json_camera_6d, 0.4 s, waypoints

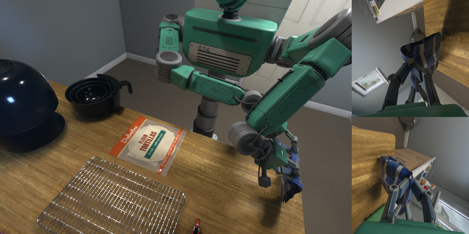R 402 114 610, 65 76 1, 53 -44 -72, 5. L 363 172 547, 81 53 27, -53 44 73, 4. Base. Camera 634, 6 -72 -69
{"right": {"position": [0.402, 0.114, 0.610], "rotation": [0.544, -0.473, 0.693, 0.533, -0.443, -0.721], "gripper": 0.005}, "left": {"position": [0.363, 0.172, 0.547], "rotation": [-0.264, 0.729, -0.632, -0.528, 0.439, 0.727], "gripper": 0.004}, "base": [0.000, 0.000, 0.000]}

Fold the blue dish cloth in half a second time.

{"right": {"position": [0.401, 0.114, 0.610], "rotation": [0.543, -0.474, 0.693, 0.533, -0.444, -0.720], "gripper": 0.000}, "left": {"position": [0.361, 0.172, 0.546], "rotation": [-0.264, 0.729, -0.632, -0.527, 0.440, 0.727], "gripper": 0.000}, "base": [0.000, 0.000, 0.000]}
